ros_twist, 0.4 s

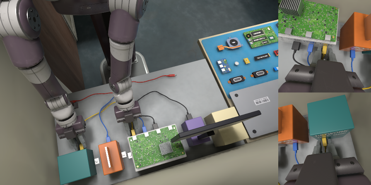R 561 -276 60, 63 1 -78, 0 -100 0, 24. L 563 -60 60, 64 -1 -77, -2 -100 0, 24. Base. Camera 684 -57 813, -34 8 -94, 27 96 -1

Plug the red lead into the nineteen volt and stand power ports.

right_twist: {linear: {x: -0.057, y: 0.000, z: 0.053}, angular: {x: 0.00, y: 0.00, z: -0.20}}
right_gripper: {position: 0.024}
left_twist: {linear: {x: -0.059, y: 0.029, z: 0.052}, angular: {x: 0.00, y: 0.00, z: 0.18}}
left_gripper: {position: 0.024}
cmd_vel: {linear: {x: 0.000, y: 0.000}, angular: {z: 0.000}}
